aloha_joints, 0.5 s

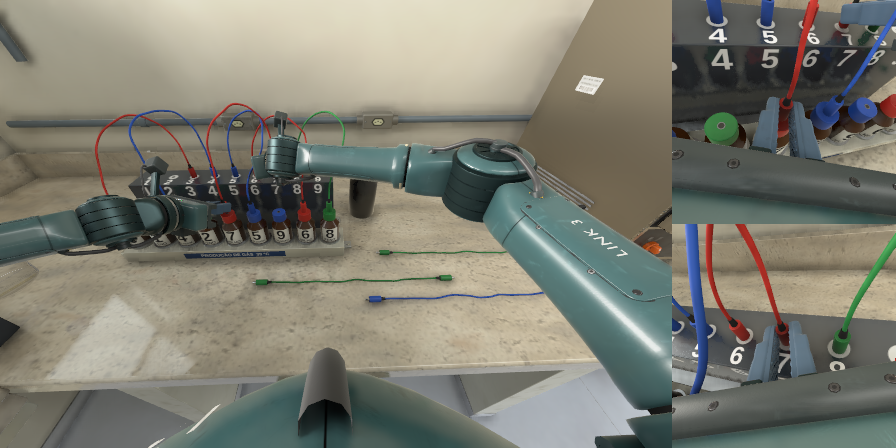R joints 93 -2 -96 68 -141 53 71, 648 134 190, 81 30 -50, 34 -94 0, 12. L joints 98 73 -110 121 -145 31 61, 538 250 150, 82 -30 -49, -35 -94 0, 12. Torso joints 437. Base. Camera 109 -4 463, 75 -2 -66, -3 -100 0
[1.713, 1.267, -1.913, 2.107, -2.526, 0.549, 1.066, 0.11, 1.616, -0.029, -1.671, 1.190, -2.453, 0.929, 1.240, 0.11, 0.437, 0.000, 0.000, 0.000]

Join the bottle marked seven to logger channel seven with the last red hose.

[1.678, 1.231, -1.934, 2.057, -2.506, 0.534, 1.053, 0.00, 1.577, -0.059, -1.685, 1.117, -2.411, 0.901, 1.195, 0.00, 0.434, 0.000, 0.000, 0.000]
